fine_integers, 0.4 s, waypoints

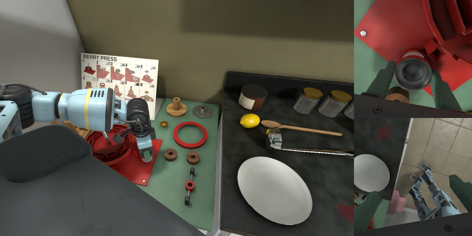R 349 -276 1261, 0 0 -100, -64 -76 -1, 110. L 391 366 857, 0 0 -100, 63 78 0, 54. Base. Head 33 43. Camera 123 45 1415, 61 40 -68, 54 -84 0
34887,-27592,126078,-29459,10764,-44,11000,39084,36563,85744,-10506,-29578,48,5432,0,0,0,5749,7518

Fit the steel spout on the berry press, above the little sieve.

34908,-27622,126086,-29459,10765,-41,11000,39093,36568,85835,-10504,-29576,47,7132,15,-11,4,5743,7517
